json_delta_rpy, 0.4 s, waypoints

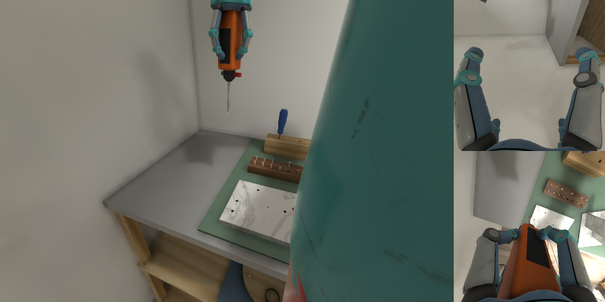R 345 -465 396, 2 1 -100, -96 26 -1, 37, tips 0 -26 122, 24 0 122, 0 24 122, -26 0 122. L 413 70 183, 49 -87 1, -60 -35 -72, 126, tips 0 86 115, 86 0 115, 0 -86 115, -86 0 115. Base. Head -59 30. Camera 122 -78 398, 44 -74 -50, -86 -51 0

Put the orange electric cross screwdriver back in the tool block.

{"right": {"position": {"x": -27.3, "y": -93.9, "z": -39.8}, "rotation": {"roll": 0.1, "pitch": 0.1, "yaw": -25.6}, "grip": 0.18, "thumb": {"thumb_x": 0.0, "thumb_y": 36.0, "thumb_z": -25.5}, "index": {"index_x": -46.0, "index_y": 1.0, "index_z": -40.0}, "middle": {"middle_x": -1.0, "middle_y": -46.0, "middle_z": -46.0}, "ring": {"ring_x": 47.0, "ring_y": 1.0, "ring_z": -49.0}}, "left": {"position": {"x": 0.3, "y": 0.5, "z": -0.2}, "rotation": {"roll": -0.3, "pitch": -0.8, "yaw": -0.3}, "thumb": {"thumb_x": 0.0, "thumb_y": -0.1, "thumb_z": 0.0}, "index": {"index_x": -0.1, "index_y": 0.0, "index_z": 0.1}, "middle": {"middle_x": 0.0, "middle_y": -0.5, "middle_z": -0.1}, "ring": {"ring_x": -0.1, "ring_y": 0.0, "ring_z": -0.6}}, "base": {"forward": 0.1, "left": 0.0, "turn_left": 0.0}}
